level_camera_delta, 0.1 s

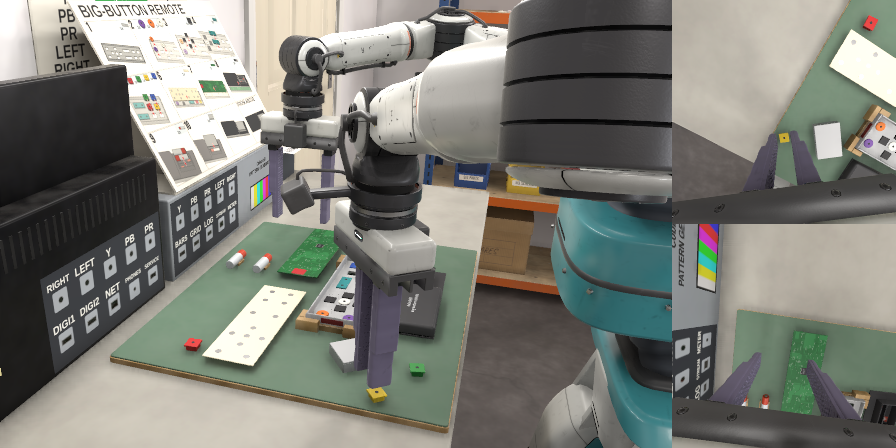R -48 351 968, 0 100 -1, 96 0 -27, 74. L 51 364 537, 0 100 1, -38 -1 93, 22. Base. Camera 1267, 1 36 93, 100 -3 0

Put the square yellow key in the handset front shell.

R500500500 L500500500499499500500 B500500500
